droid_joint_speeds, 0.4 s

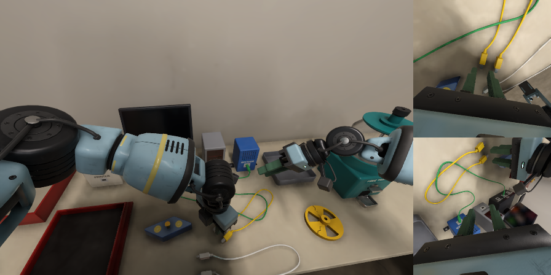R joints 105 69 -99 112 -62 42 -166, 469 -222 158, 21 70 -68, -28 71 64, 33. L joints 113 0 -115 96 -86 64 38, 376 -56 49, -1 0 -100, -84 -55 1, 25. Torso joints 475. Base. Camera 152 -9 557, 78 -8 -62, -10 -99 0

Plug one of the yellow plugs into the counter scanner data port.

[0.00, 0.00, 0.00, 0.00, 0.00, 0.00, 0.00, 0.70, -0.14, -0.05, -0.09, -0.11, -0.11, -0.08, -0.01, 0.78, 0.000, 0.000, 0.000, 0.000]
